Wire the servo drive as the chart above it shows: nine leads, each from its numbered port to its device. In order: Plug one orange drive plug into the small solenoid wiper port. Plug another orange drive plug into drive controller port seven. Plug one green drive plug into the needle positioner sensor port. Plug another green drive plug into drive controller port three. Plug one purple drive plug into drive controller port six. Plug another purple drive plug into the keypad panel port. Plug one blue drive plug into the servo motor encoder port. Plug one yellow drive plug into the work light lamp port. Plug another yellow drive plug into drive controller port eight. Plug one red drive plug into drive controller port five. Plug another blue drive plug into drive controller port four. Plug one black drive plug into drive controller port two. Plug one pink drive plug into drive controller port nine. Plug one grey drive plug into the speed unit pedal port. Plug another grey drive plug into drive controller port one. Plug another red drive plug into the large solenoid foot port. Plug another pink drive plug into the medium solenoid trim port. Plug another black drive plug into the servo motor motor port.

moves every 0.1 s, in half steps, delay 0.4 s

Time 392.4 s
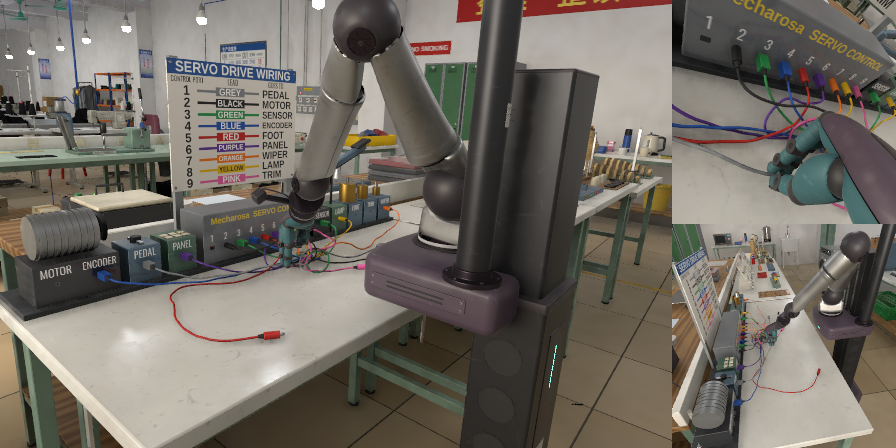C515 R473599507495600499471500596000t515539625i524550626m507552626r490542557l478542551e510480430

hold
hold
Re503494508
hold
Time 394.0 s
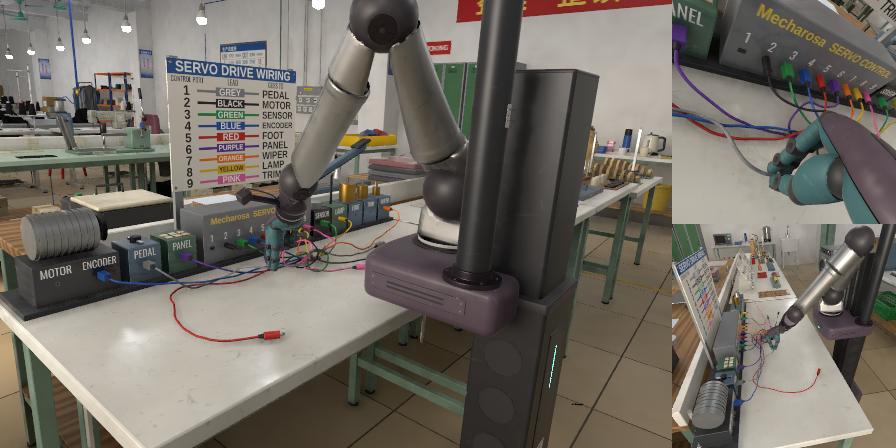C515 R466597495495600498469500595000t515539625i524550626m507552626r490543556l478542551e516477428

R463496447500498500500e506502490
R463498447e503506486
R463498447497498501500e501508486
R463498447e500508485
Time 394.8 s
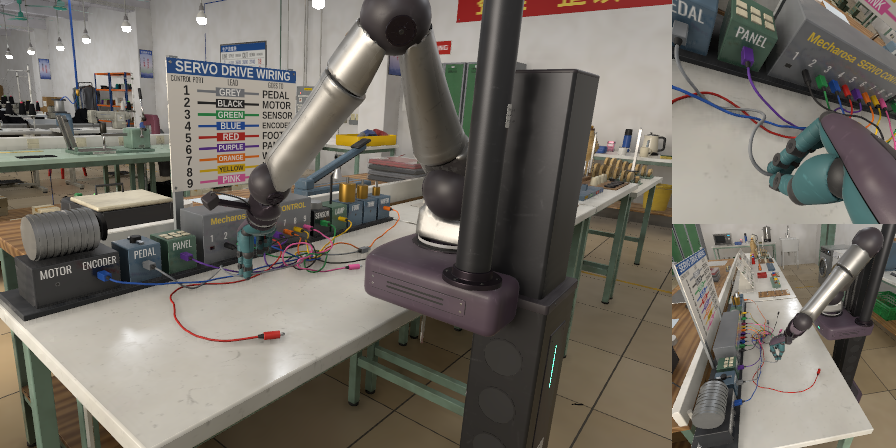C515 R453596476495600498466500594000t515539625i524550626m507552626r490543556l478542551e519479421

R463498447
R465498447
R467498452500498500500
R477498465
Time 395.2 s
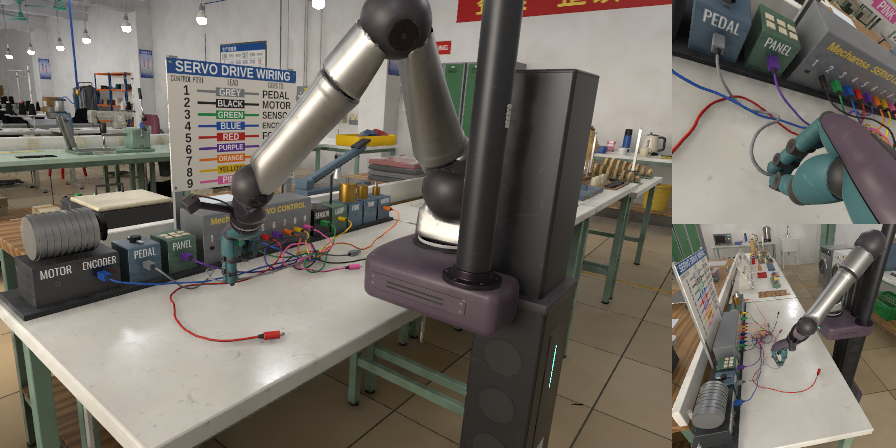C515 R447595467495600498465500594000t515539625i524550626m507552626r490543556l478542551e519481419

hold
hold
hold
hold
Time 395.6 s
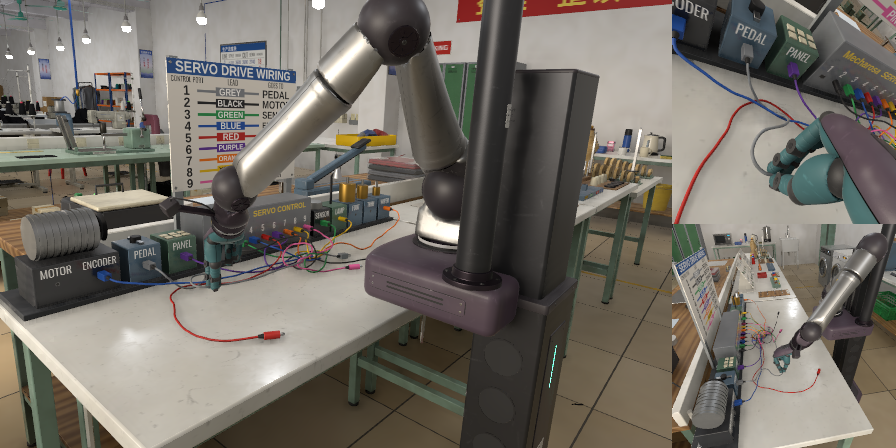C515 R442595460495600498465500594000t515539625i524550626m507552626r490543556l478542551e518482417

R488498487
R475498471
R464498460500498500500
R462498455
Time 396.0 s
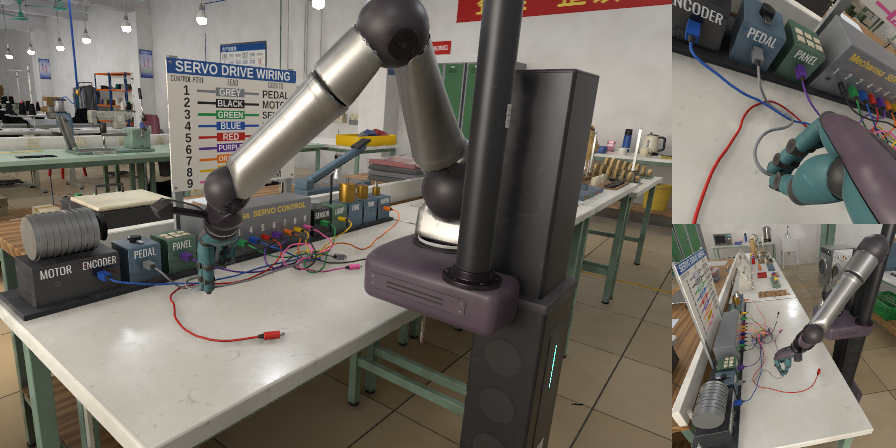C515 R440595457495600498464500593000t515539625i524550626m507552626r490543556l478542551e518483417

R462498455
R462500455499498502500
R462498455499498502500
R462500455
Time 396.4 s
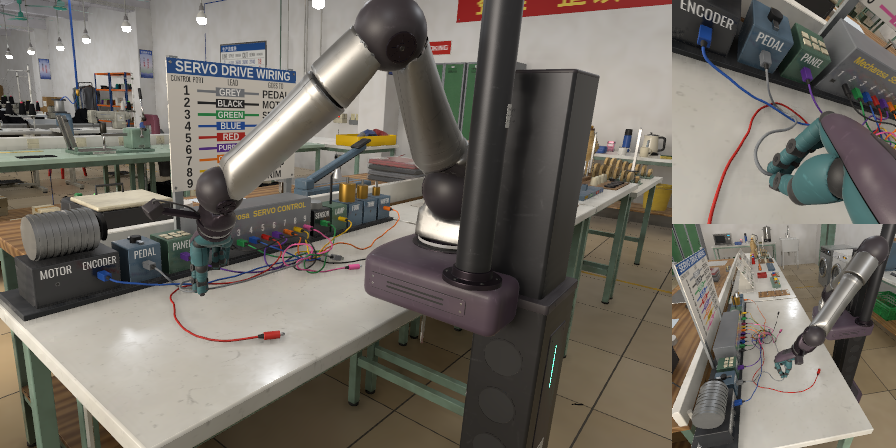C515 R437595454495600498464500593000t515539625i524550626m507552626r490543556l478542551e517485416

R462498455500498500500
R462500455500498500500
R460498454
R463498457499496502500
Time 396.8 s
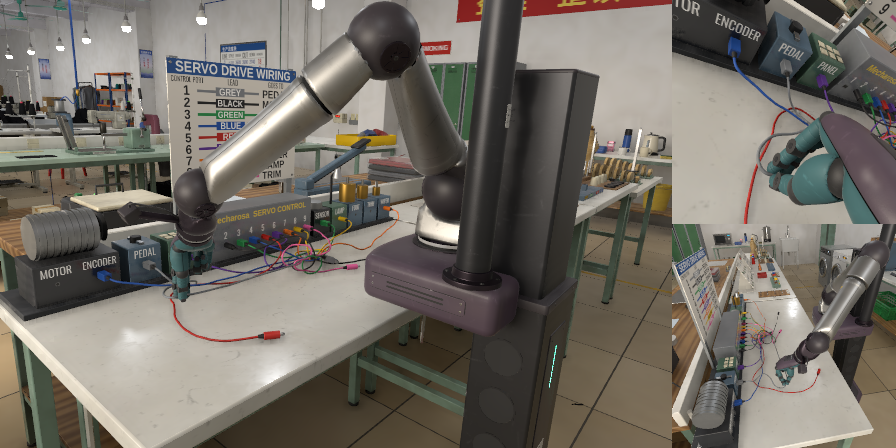C515 R430595446495600498463500593000t515539625i524550626m507552626r490543556l478542551e514488414

R474498468
hold
R495498491498500499500
hold
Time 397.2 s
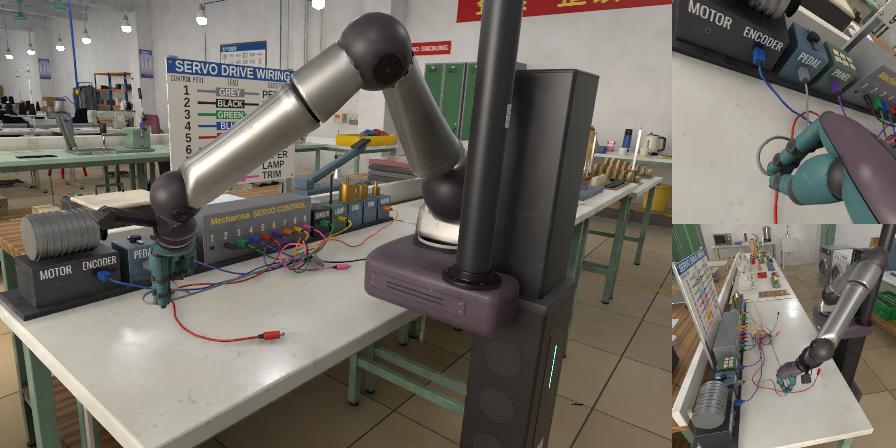C515 R424595439495600498462500592000t515539625i524550626m507553626r490543556l478542551e511492412

R501498498
hold
hold
hold
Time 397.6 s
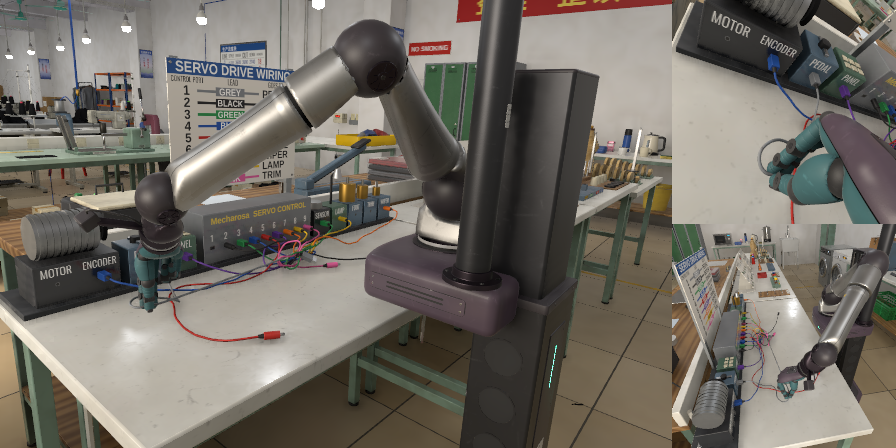C515 R421595435495600498461500592000t515539625i524550626m507553626r490543556l478542551e510493411

hold
hold
R491496490t501514495
R481494482499498502500m499493497
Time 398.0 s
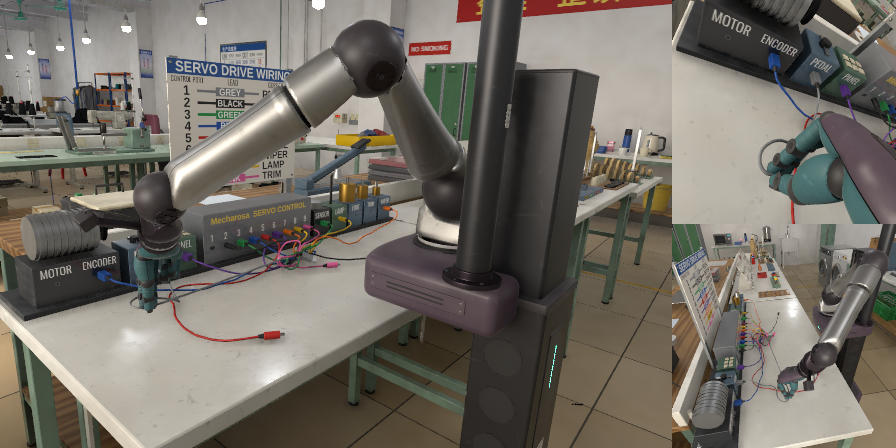C515 R421595435496600498461501592000t515539625i524550626m507553626r490543556l478542551e510493412

R473492476t501513496i498494498
R470492473500496500500
R470492473t501512496
R469494470500496500500
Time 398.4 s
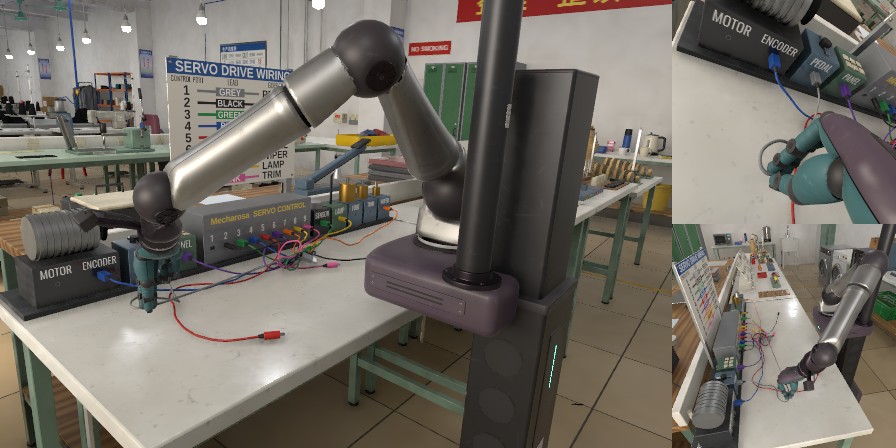C515 R420595435496600498461501592000t515539625i524550626m507553626r490543556l478542551e510494412

R469492470m499494497
R471492471499496502500r500500501
R478494478
hold
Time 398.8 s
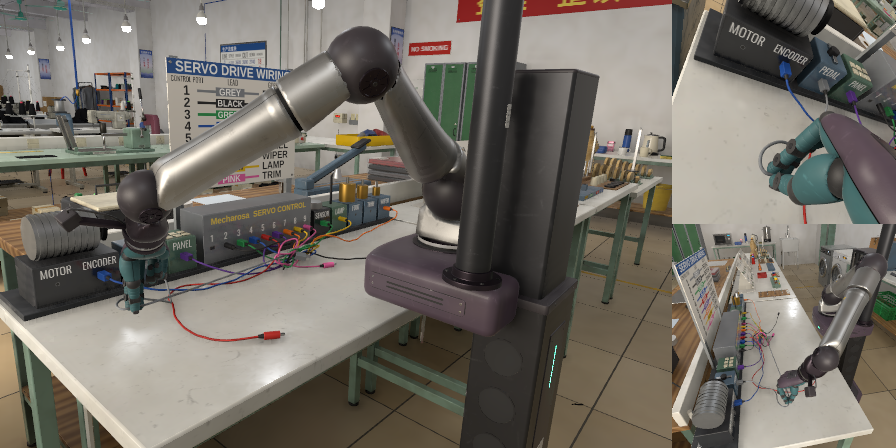C515 R415594431496600498459500591000t515539625i524550626m507553626r490543556l478542551e507496411

Rl500500501
hold
hold
hold
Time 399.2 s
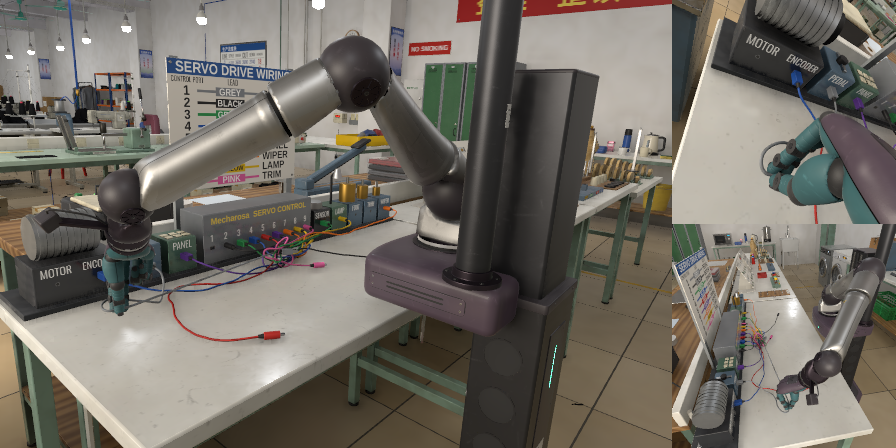C515 R411593427496600498458500591000t515539625i524549625m507554627r490543557l478542551e505499411

R521500502499502502500t500511497r500499500
R541504510499504502500
R557510519
R563512525500506500500
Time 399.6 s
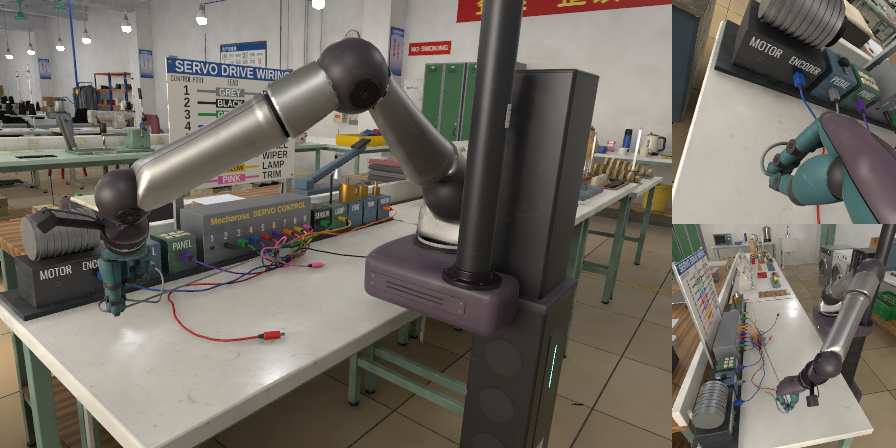C515 R410593427496600498458500591000t515539625i524549625m507554627r490543557l478542552e504499411

R566518529500506500500
R565520530500506500500
R565522532500504500500
R560522533500504500500
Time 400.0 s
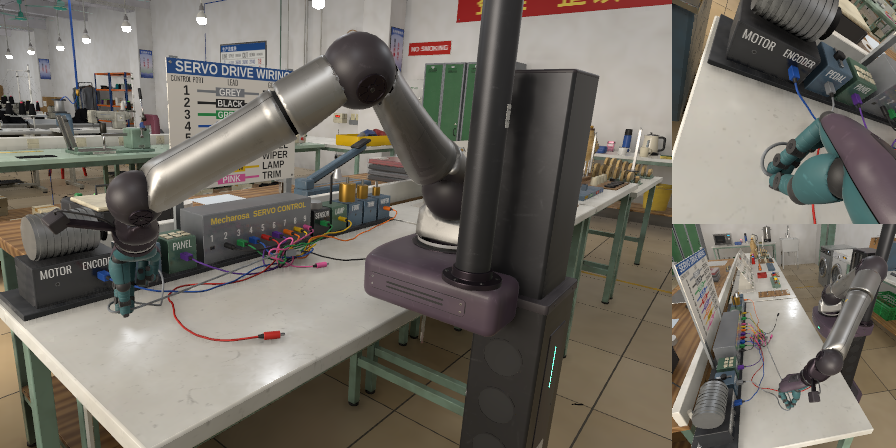C515 R415594428495600498459500591000t515539626i524550626m507553626r490542557l478542552e508497410

R558524532500504500500
R555526530500506500500
R539518520
hold
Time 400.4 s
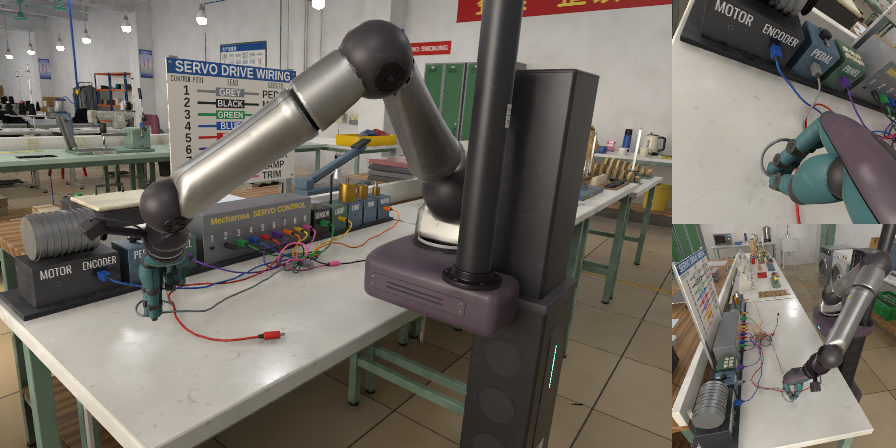C515 R425598432495600498461500592000t515539626i524550626m507552626r490542557l478542552e513493409

R509502506
hold
hold
hold
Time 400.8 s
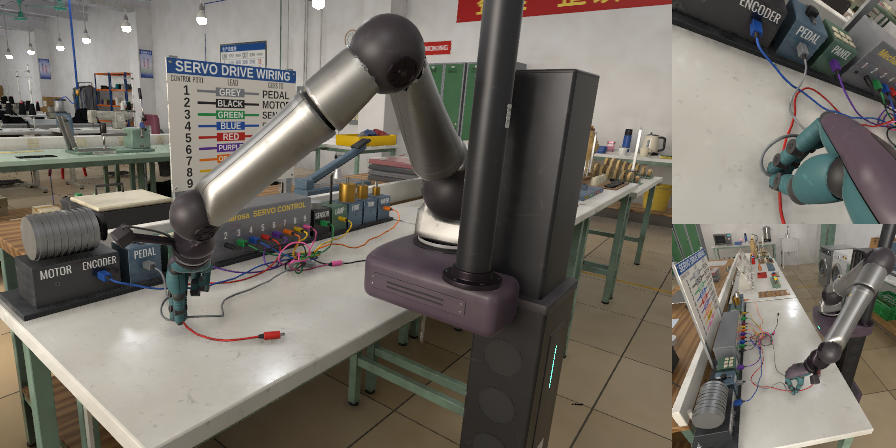C515 R434602437495600498464500593000t515539626i524550626m507552626r490542557l478542552e516492408

hold
hold
hold
hold
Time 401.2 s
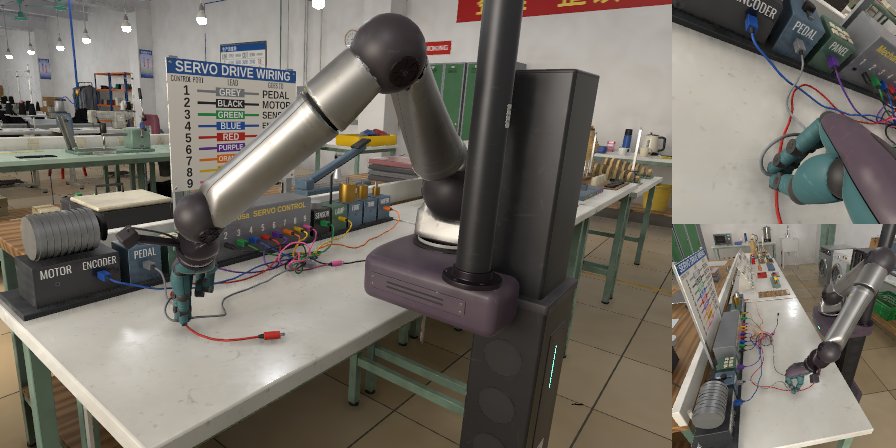C515 R434602438495600498464500593000t515539626i524550626m507552626r490542557l478542552e516492408

hold
hold
Rt501510497i499496499m499496498r500500501l501499500
Rt500502498i500503500m499502499r500498502l500500501
